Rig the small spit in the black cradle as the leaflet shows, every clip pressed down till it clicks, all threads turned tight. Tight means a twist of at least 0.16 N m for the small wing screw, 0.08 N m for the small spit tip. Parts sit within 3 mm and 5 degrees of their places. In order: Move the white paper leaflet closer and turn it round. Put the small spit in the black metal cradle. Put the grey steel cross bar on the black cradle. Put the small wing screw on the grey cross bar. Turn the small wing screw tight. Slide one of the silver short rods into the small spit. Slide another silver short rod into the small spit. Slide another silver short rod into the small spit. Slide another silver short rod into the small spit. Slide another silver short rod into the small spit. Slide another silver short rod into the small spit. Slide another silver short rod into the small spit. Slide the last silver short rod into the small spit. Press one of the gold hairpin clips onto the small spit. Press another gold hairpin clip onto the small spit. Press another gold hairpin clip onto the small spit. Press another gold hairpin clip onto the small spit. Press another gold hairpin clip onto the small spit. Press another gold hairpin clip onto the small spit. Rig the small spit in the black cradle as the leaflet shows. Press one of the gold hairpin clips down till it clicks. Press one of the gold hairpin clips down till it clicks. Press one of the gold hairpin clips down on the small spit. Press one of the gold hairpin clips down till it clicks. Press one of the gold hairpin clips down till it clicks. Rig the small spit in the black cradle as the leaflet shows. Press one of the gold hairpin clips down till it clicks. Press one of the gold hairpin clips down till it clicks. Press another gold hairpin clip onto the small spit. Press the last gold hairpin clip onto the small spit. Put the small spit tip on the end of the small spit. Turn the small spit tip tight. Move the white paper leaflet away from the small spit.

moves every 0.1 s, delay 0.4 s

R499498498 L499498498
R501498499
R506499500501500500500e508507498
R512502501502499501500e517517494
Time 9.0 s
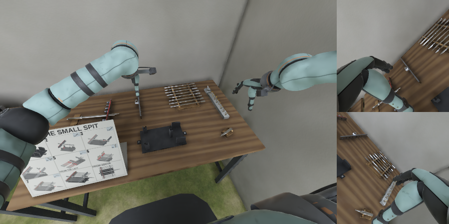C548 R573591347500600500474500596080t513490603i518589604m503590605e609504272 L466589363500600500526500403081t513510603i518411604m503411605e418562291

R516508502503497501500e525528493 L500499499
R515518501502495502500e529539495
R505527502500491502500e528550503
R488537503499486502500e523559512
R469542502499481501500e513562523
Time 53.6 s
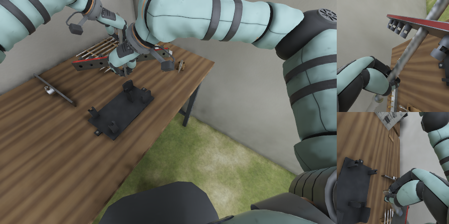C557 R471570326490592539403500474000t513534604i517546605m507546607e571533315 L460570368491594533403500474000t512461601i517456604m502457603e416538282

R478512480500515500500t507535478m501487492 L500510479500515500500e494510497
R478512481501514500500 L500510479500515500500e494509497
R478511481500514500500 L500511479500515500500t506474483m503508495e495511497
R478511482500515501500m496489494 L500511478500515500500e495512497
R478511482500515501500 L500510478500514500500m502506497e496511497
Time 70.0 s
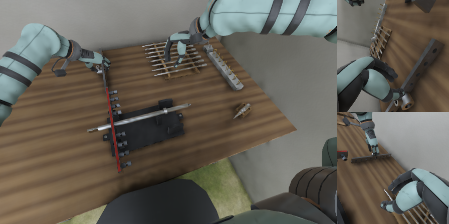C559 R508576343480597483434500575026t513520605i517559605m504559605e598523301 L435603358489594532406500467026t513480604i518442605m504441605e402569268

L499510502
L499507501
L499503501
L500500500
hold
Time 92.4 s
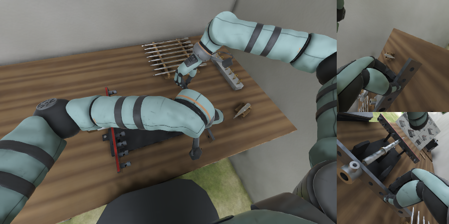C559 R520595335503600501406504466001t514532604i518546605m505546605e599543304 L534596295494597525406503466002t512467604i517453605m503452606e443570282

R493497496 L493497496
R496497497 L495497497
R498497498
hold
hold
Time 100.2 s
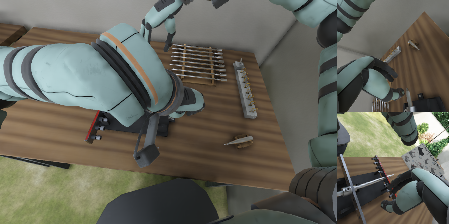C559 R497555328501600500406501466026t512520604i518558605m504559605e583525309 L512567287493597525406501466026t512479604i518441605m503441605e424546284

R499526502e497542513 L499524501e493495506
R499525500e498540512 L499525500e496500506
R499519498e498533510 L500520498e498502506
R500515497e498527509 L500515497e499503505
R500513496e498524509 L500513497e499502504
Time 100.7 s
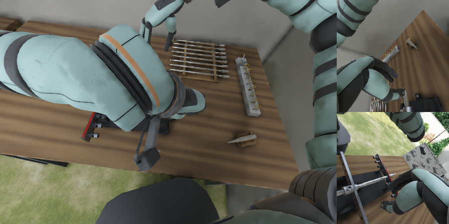C561 R498555325501600500406501466026t512520604i518558605m504559605e584529310 L513567284493597524406501466026t512479604i518441605m503441605e423535282

R500510497e498523509 L500511497e499499503
R500504497501500500500e497518509 L500505497501500500500e500494500
R500497497e497508505 Le499492498
hold
hold
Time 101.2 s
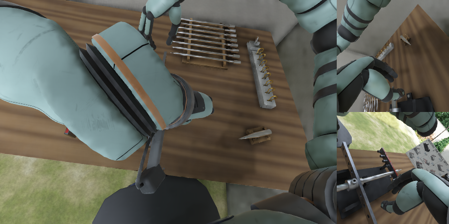C565 R500552317501600500406501467026t512520604i518558605m504559605e586532306 L515564276493597524406501467026t512479604i518441605m503441605e425520277

hold
L499500500
R501501501500502500500
R504501502500505500500
R511501505500511500500
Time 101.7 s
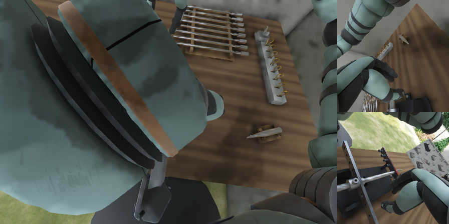C566 R502546312501600501406501467026t512520604i518558605m504559605e587529304 L516558272493597525406502467026t512479604i518441605m503441605e426509273

R518503509500519500500
R524505513500525500500
R529507516500530499500
R531507517500532499500
R532507517500533500500
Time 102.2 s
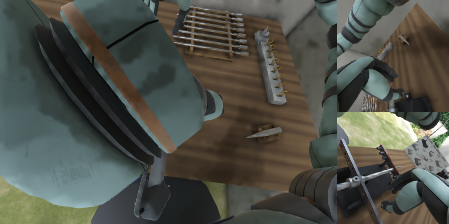C566 R504547314501600500403501476026t512520604i518558605m504559605e591529302 L516558272493597525406502467026t512479604i518441605m503441605e426510273

R532507517501533500500
R531507517501533499500
R531507518500533499500
R531507518500533500500
R531507517500532500500
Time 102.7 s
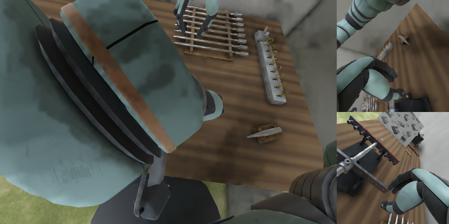C566 R520551323501600499405501532026t512520604i518558605m504559605e607526291 L516558272493597525406501467026t512479604i518441605m503441605e426510273

R531506517500533499500
R531507517501533499500
R531507517501533499500
R531507517500533499500
R532507518500533499500
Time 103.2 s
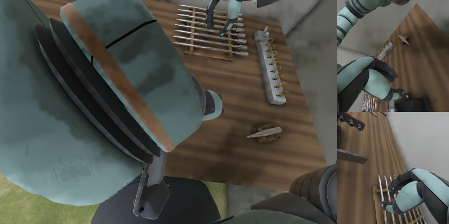C566 R538556334500600499443501582026t512520604i518558605m504559605e616523280 L516558272493597525406501467026t512479604i518441605m503441605e426510274

R531507517500533499500
R531507517501533499500
R531507517501533499500
R531506517500533499500
R530506518500533499500
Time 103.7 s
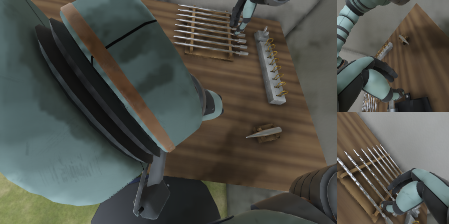C566 R556560344500600499504501600026t512520604i518558605m504559605e617522279 L516558272493597525406501467026t512479604i518441605m503441605e426510274

R530507518500533499500
R531507517500533499500
R531507517500533499500
R530507517500533499500
R530507517500533499500
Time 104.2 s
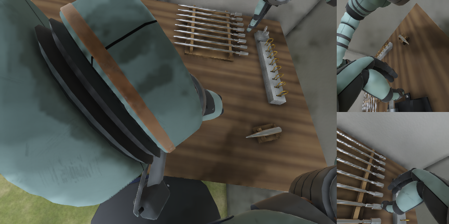C566 R574565355500600499563501578026t512520604i518558605m504559605e614524284 L516558272493597525406501467026t512479604i518441605m503441605e426510274

R528507516500531499500
R524505514500528499500
R519503510500521499500
R511502506501513499500
R505500502501507499500
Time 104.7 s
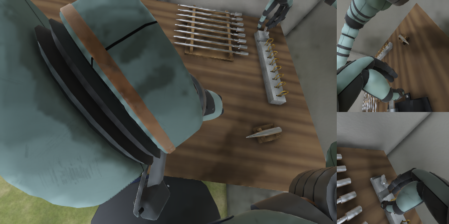C566 R593570365499600499597501524026t512520604i518558605m504559605e605527293 L516558272493597525406501467026t512479604i518441605m503441605e426510273

hold
R498498499500500500500
hold
R499498498
hold
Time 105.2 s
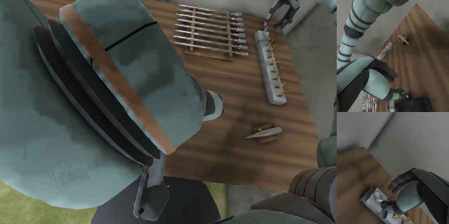C566 R602572371500600500599500489026t512520604i518558605m504559605e596529299 L516558272493597525406501467026t512479604i518441605m503441605e426510273

R499498498
R499500498
R498502499
R498505499500501500500
R499508499
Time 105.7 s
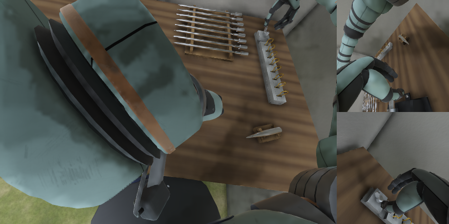C566 R602572371500600500599500489026t512520604i518558605m504559605e595529300 L516558272493597525406501467026t512479604i518441605m503441605e426510273

R499509498501500500500
R499509498
R499506498
R499503498
hold
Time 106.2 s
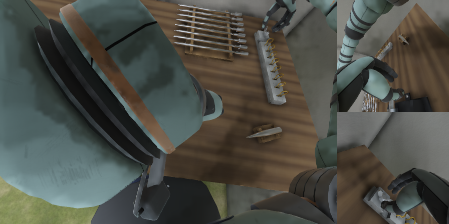C566 R602576371500600499599500488026t512520604i518558605m504559605e595531300 L516558272493597525406501467026t512479604i518441605m503441605e426510273

hold
Rt500502500i499498500m499498500
Rt500504500i499496500m499496500
Ri500496500
Rt500504500i500496500m500496500
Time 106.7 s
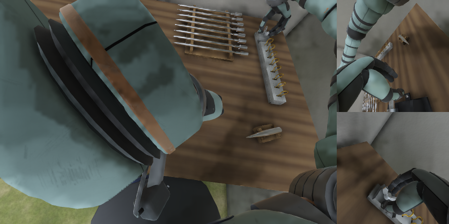C566 R602579371500600500599500489026t512520604i518558605m504559605e596532300 L516558272493597525406501467026t512479604i518441605m503441605e426510273

Rt500503500i500495500m500496500
Rt500503500m500496500
Rt500503500i500495500m500496500
Rt500503500i500495500m500495500
Rt500503500i500495500m500495500
Rt500499500i500500499m500495500
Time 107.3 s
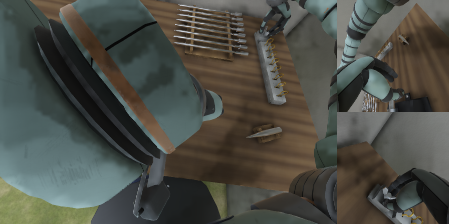C566 R602579371500600500599500489015t513525604i518552605m503553605e596532300 L516558272493597525406501467026t512479604i518441605m503441605e426510273

Ri500501499m500495500
Rm500495500
Rt500505499i500496499m500500499
Rt501510498i500493499m501499499
Rt501509498
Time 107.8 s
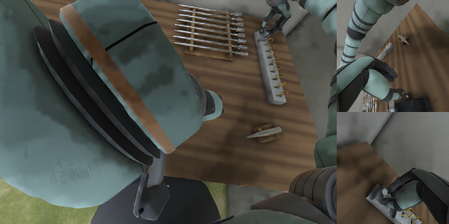C566 R602579371500600500599500489009t513526604i518549605m503547605e595532300 L516558272493597525406501467026t512479604i518441605m503441605e426510273

Rt501508498i499494498m501497498
Rt501509497i499493497m500496498
Rt501510497i499492497
hold
hold
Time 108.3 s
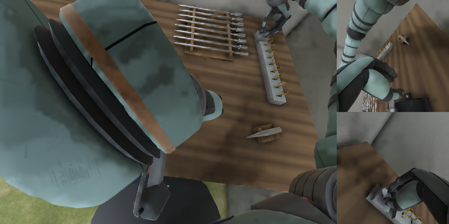C566 R602579371500600500599500489007t513528604i518548606m504546605e596532300 L516558272493597525406501467026t512479604i518441605m503441605e426510273

hold
R499497498
hold
hold
R499496498
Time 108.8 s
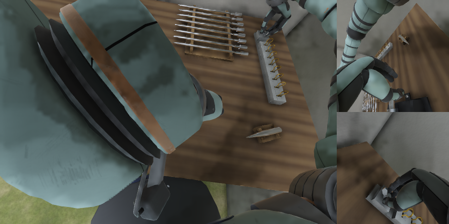C566 R602579371500600500599500489006t513527604i518548605m503545605e596532300 L516558272493597525406501467026t512479604i518441605m503441605e426510273

R499493498
R499489497
R499484497
R497478495
R495473490
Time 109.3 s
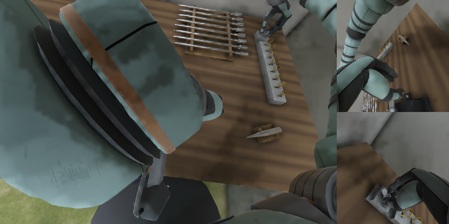C566 R602579371500600500599500489006t513527604i518548605m503545605e595532300 L516558272493597525406501467026t512479604i518441605m503441605e426510273

R491473481m500498499e506478493
R486478473t501511497i499492497e510471487
R483487468t501513496i499491497e507463484 Le499502501
R482498465t502515495i499489496m500497499e500457483
R485505468m501496498e495462486
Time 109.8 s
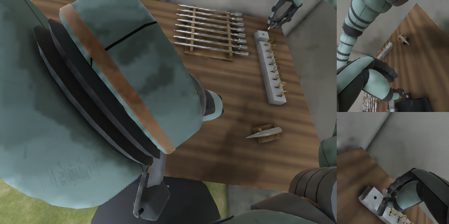C566 R600569368500600501599500489006t513527604i518548605m503545605e597528298 L516558272493597525406501467026t512479604i518441605m503441605e426510273

R489509474t502516495i499488495m501495498e491472492
R493510483e491484498
R496507491e494494501
R498504495t501514495m500496498e496500503
Rt501511497i501491497m500497499e497501503
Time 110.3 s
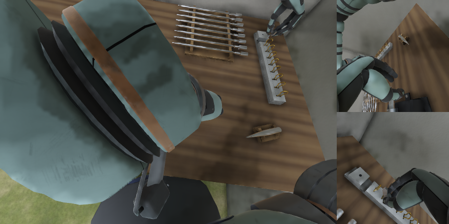C566 R592567352501600501599500489006t513528604i517548605m503545605e601507289 L516559272493597525406501467026t512479604i518441605m503441605e426510274

hold
hold
hold
R500495499 L500496498
R500489498e496493501 L500491498e498491496
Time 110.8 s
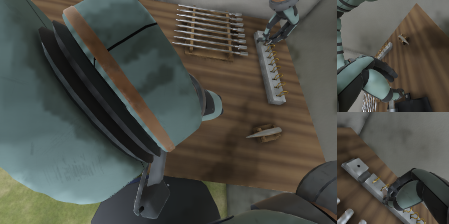C566 R591571349500600500599500489006t513528604i518548605m503545605e599503287 L516559272493597525406501467026t512479604i518441605m503441605e426510273

R499483498e494485500 L499485498501500500500e498483492
R499479497501500500500e492479500 L499481496e497479490
R499477496e491477500 L500479496e497477489
R500473498e490475499 L500475498e497475488
R500471499e491475498 L499471500500500500500e496474488
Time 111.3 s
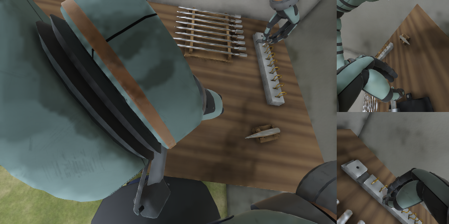C566 R590570350500600500599500489006t513528605i519547606m503545606e599504288 L516558273493597525406501467026t512479604i518441605m503441605e426510273

R499472499e492477498 L499472500e497474488
R499475499501500501500e492478499 L499476499e498477490
R499478499e492480500 L499478499e498480491
R499477499e491481500 L499477499e498479491
R499478499e492483500 L499479499e499480492
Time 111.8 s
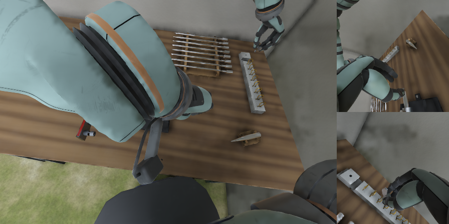C561 R587573360500600501599500489006t513528605i519547605m503545606e593507296 L513562282492596526406501466026t512479604i518441605m503441605e422512276

R499480498e493485500 L499481499e500482493
R499482499e494487500 L500483499e499485494
R500482499e495489501 L499483499e499486494
R500482499e495488501 L499483499e499485494
R499481498e493486501 L499481498e499483494
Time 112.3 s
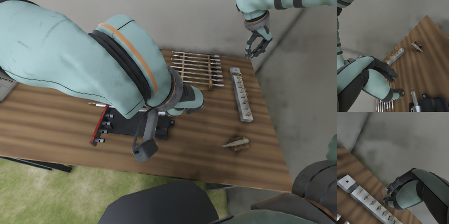C558 R585577368499600501599501490006t513528605i519547605m503545606e587510303 L511566290492596525406501466026t512479604i518441605m503441605e419514277

R499481498e493487501 L499481498e499483494
R499482498500500499500t502512496i498491496m500498499e494489501 L499482499e500485495
R499479499e494488500 L499480500e500482494
R499482499e495489500 L499482499e500484495
R499484498e495490501 L499483499e500486496
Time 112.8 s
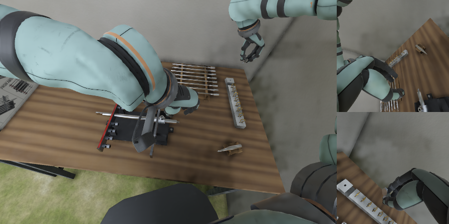C555 R583580374499600501599501490006t513528605i519547605m503545606e583514308 L509568296492596525406501466026t512479604i518441605m503441605e417516279

R499482499e495489500 L500482499e500484496
R499482499e495489501 L499482499e500484496
R499480498e495488500 L499480499e499482496
R500479498500500500500e496489500 L499481499e499482496
R500484499e496492501 L499484499499500500500e500485497
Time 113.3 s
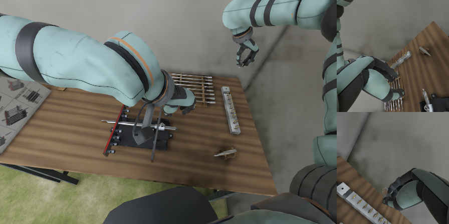C553 R581582380500600501599500490006t513528604i517548605m503546606e580518312 L508570301492596525406501466026t512479604i518441605m503441605e416517281

R499489499e496493502 L499488499e499487498
R499493499500500500500e497498503 L499493499
R499497499e498503503 L499498499
hold
hold
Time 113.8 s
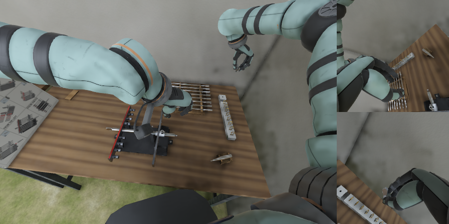C550 R580585385500600501599500490006t513528604i517548605m503545606e577522317 L506573306492597524406501465026t512479604i518441605m503441605e415519283

hold
hold
R498497496500497500500 L496501499
R495498496500492500500 L490506502
R492500494500486500500 L482514507500499499500
